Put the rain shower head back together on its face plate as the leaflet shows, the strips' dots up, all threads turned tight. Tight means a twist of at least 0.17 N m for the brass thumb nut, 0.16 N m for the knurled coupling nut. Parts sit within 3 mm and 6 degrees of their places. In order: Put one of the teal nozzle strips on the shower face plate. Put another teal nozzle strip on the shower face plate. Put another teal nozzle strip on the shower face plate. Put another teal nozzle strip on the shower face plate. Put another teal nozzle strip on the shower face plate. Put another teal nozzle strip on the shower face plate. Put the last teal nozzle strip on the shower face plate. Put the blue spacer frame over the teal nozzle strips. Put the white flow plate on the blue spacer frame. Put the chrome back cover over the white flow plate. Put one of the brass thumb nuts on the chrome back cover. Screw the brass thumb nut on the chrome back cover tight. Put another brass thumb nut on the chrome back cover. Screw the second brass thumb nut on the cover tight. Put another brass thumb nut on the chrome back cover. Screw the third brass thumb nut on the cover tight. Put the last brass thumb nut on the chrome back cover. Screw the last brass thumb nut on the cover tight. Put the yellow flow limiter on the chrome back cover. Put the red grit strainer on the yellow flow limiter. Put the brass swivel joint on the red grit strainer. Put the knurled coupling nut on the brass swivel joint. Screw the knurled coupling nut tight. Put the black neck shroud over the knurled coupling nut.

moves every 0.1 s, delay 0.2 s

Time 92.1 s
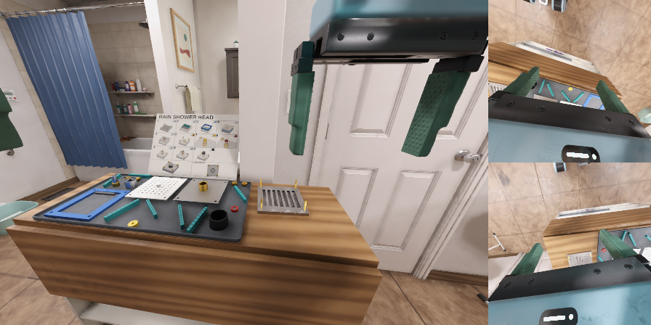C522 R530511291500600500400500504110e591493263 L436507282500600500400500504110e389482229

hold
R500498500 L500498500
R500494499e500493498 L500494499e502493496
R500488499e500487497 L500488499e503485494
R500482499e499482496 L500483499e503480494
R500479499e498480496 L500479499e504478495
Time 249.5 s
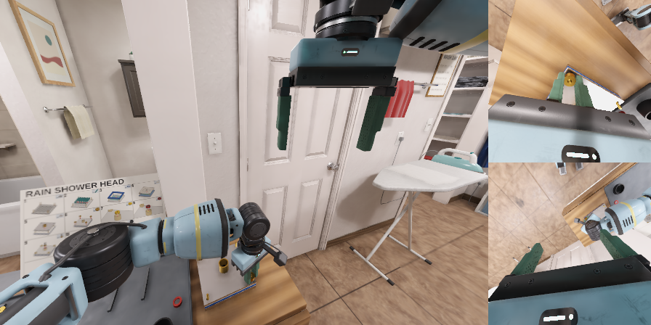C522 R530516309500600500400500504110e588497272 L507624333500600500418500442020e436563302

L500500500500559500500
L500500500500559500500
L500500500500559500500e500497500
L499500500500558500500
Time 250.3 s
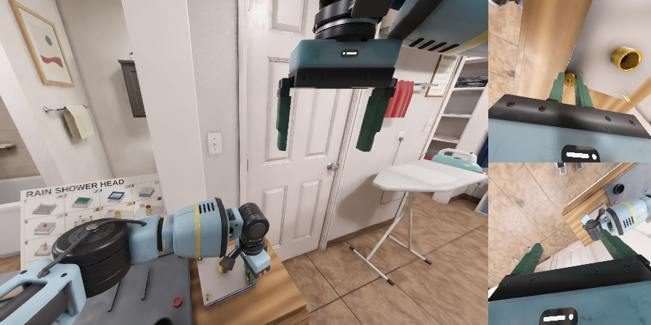C522 R530516309500600500400500504110e588497273 L507625333500600500459500591020e436562302

L499500500500559501500e501497500
L499500500500558501500
L499500500500558500500
L499500500500559500500e500497500
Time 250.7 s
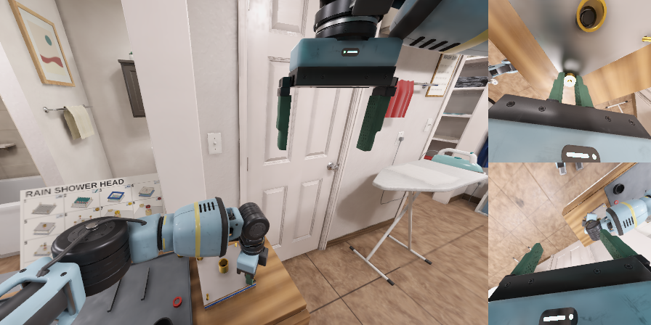C522 R530516309500600500400500504110e588497272 L507625333500600500544500590020e436560302

L499500501500559500500
L499500501500558500500
L500500501500558500500e501498501
L500500501500559500500
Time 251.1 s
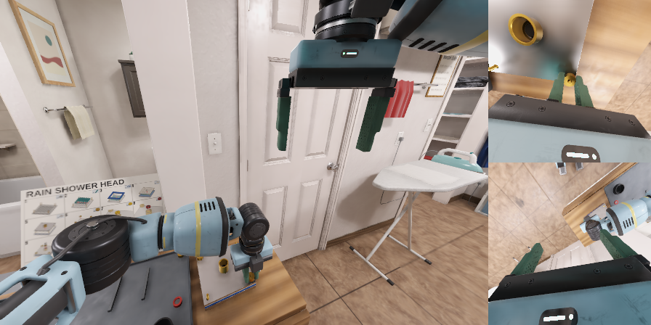C522 R530516309500600500400500504110e588497273 L507625333500600500597500523020e436560303

L500500501501559500500
L500500501501555500510e500497500
L500500501500534500500
L500500500500512500500
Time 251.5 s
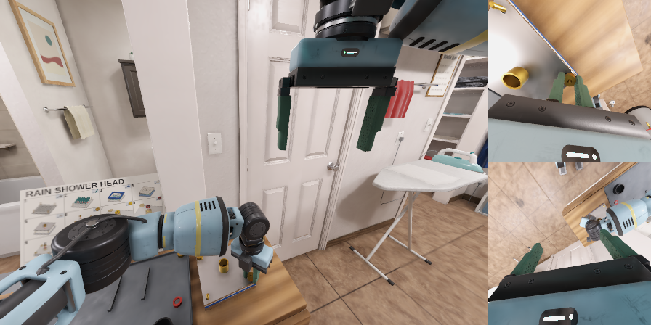C522 R530516309500600500400500504110e588497272 L507624333500600500579500439020e436560302

hold
L500500500500496500500
L500500500500475500500
L500500500500453500500
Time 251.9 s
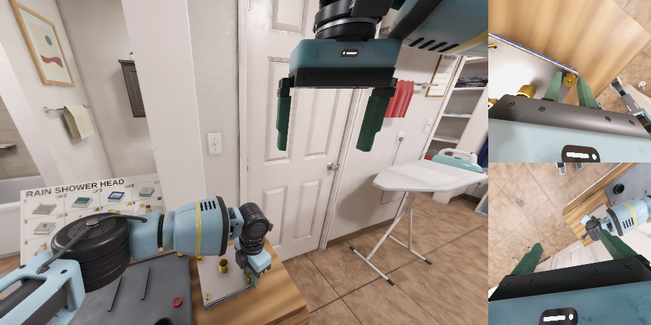C522 R530516309500600500400500504110e588497272 L507625333500600500557500418030e436559302

L500500500500444500500e500500500
L500500500500442500500
L500499500500441500500
L500500500500441500500e500500500
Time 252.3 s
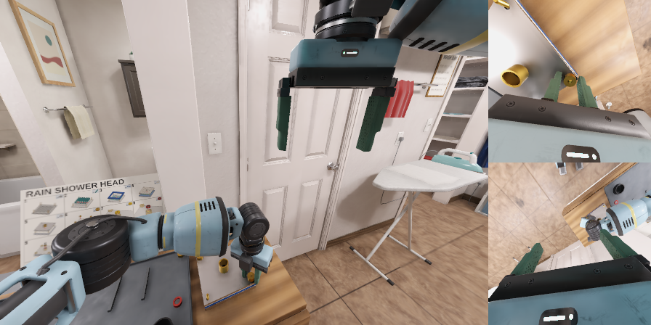C522 R530516309500600500400500504110e588497272 L506625333500600500593500463030e436560302

L500500500500441500500
L500500500500442500500
L500500500500442500500e500501500
L500500500500441500500
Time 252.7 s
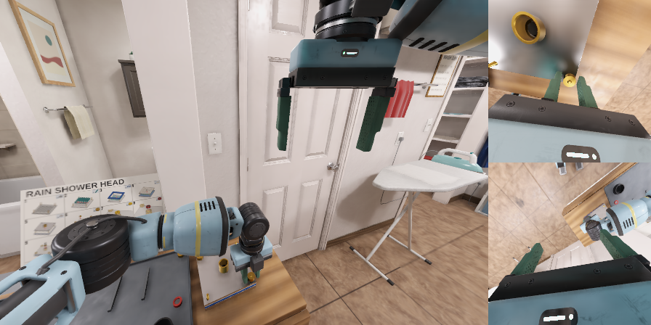C522 R530516309500600500400500504110e588497272 L507625333500600500588500548030e436560302

L500500500500441500500
L500500500500441500500e500501500
L500500500500441500500
L500500500500442500500
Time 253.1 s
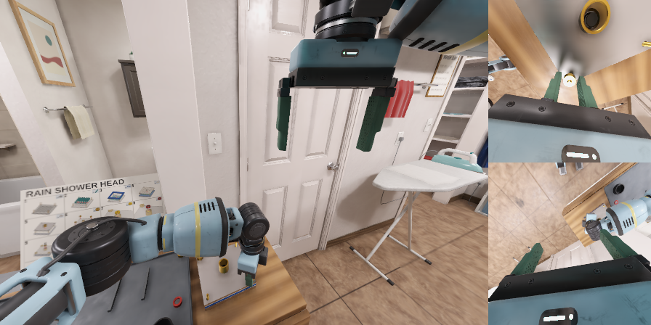C522 R530516309500600500400500504110e588497273 L507625333500600500518500598030e436561302

L500500500500442500500e500501500
L500500500500441500500
L500500499500441500500e500501500
L500501499500442500500
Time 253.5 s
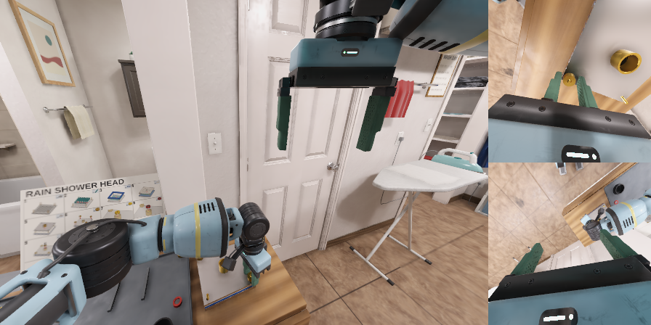C522 R530516309500600500400500504110e588497272 L506624333500600500436500577030e436561302

L500500500500442500500e500501499
L500500500500441499500
L500500501501441499500
L500501500500441500500e500503500
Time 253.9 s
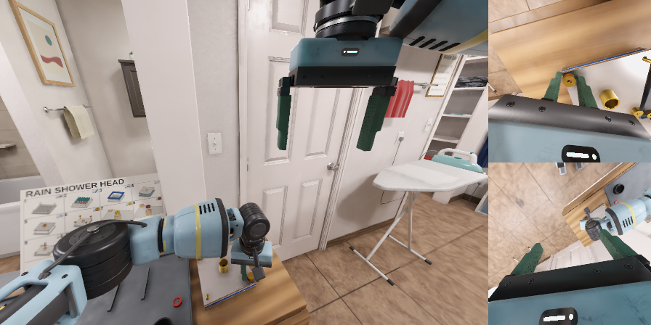C522 R530516309500600500400500504110e588497272 L506625333499600500400499500030e436562302

L500500500500441500500
L500500500500446500500
L500500500500466500500
hold
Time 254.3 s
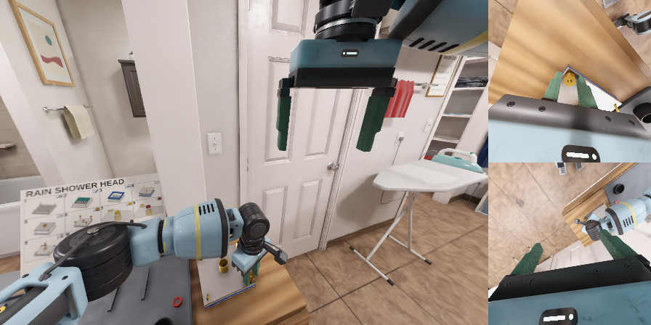C522 R530516309500600500400500504110e588497272 L507625333500600500437500422030e436564302

L500500500500498500500
Le499497500
hold
hold
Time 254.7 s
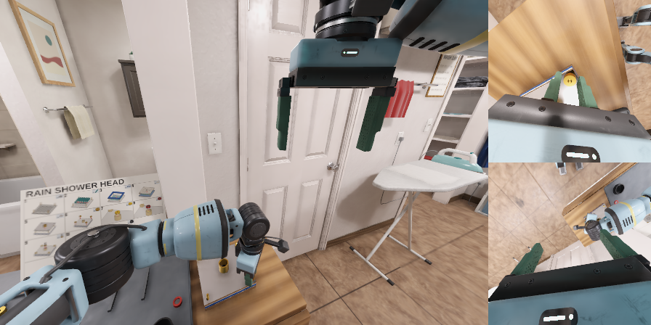C522 R530516309500600500400500504110e588497272 L507625333500600500463500407030e436565302

L500500500500500500470
hold
hold
hold
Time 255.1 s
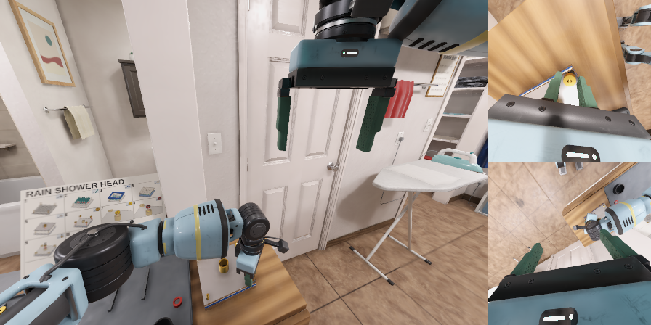C522 R530516309500600500400500504110e588497273 L507625333500600500464500407026e436564302

L500500500500504500500
L500500500500525500500
L500500500500547500500
L500500500500557500500e500495501
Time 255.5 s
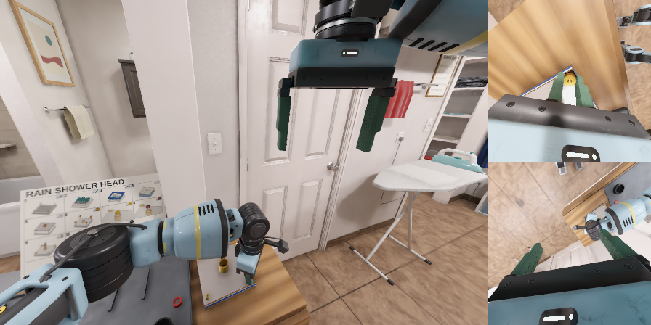C522 R530516309500600500400500504110e588497273 L507625333500600500462500408022e436564302

L500500500500558500500
L500500500500558500500
L500500500500559500500e501496501
L500500500500559500500
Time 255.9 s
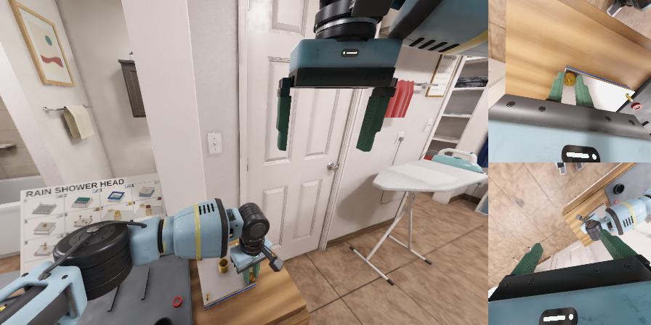C522 R530516309500600500400500504110e588497272 L507625333500600500408500461022e436563302

L500500500500559500500
L500500500500559501500
L500500500500558501500e501496500
L500500500500558500500
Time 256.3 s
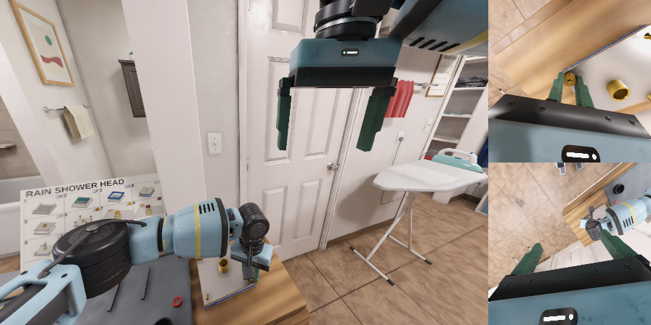C522 R530516309500600500400500504110e588497272 L507625333500600500407500537022e436562302

L500500500500559500500
L500500500500559500500e501496501
L500500500500559500500
L500500500500559501500
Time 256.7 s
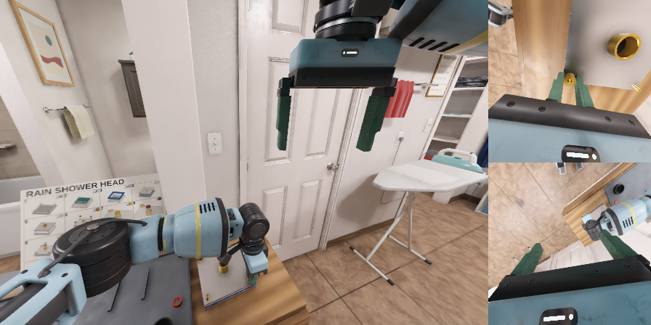C522 R530516309500600500400500504110e588497273 L507625333500600500469500595022e436562302

L500500500500558501500
L500500500500558500500e500496500
L500500500500559500500
L500500500500559500500
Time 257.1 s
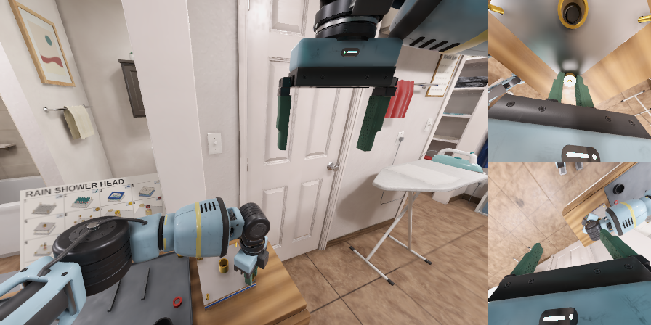C522 R530516309500600500400500504110e588497272 L507625333500600500563500578022e436561302

L500500500500559500500
L500500500500559500500e500497500
L500500500500559500500
L500500500500559500500
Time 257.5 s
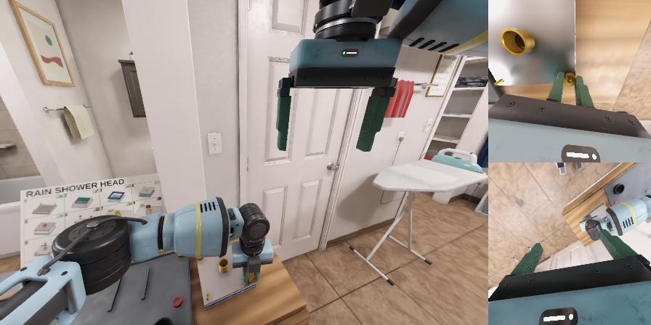C522 R530516309500600500400500504110e588497273 L507625333500600500600500501022e436560302

L500500500500554500510e500498501
L500500500500534500509
hold
L500499500500502500500
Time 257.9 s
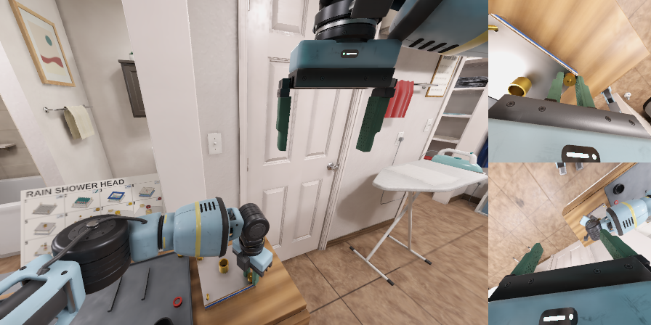C522 R530516309500600500400500504110e588497272 L507625333500600500566500425031e436559302

L500500500500496500500
L500500501500475500500
L500500501500453500500
L500500500500444500500e501500500
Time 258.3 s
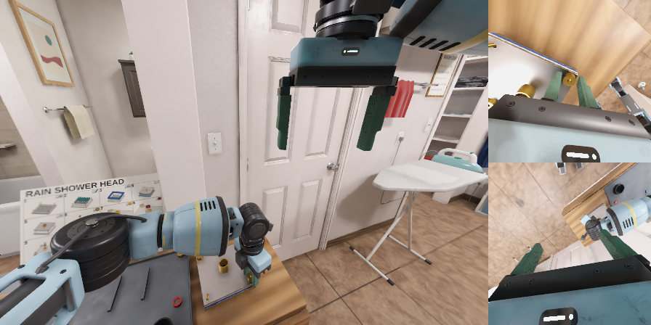C522 R530516309500600500400500504110e588497272 L507625333500600500559500419031e436559303

L500500500500442500500
L500500500500441500500
L500501499500441500500e500501500
L500500500500441500500
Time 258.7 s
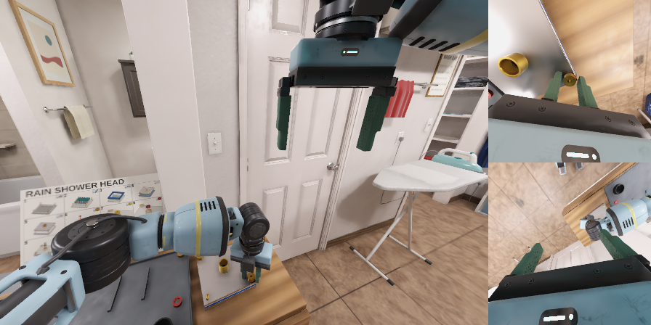C522 R530516309500600500400500504110e588497272 L507625333500600500599500484031e436559302

L500500500500442500500e501499500
L500500500500442500500
L500499500500441500500
L500501500500441500500e500502500
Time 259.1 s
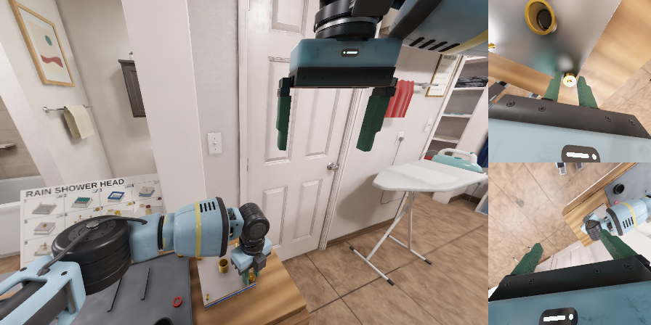C522 R530516309500600500400500504110e588497272 L507625333500600500582500557031e436560302

L500501501500441500500
L500500500500442500500
L500500500500442500500e500500500
L500500500500441500500
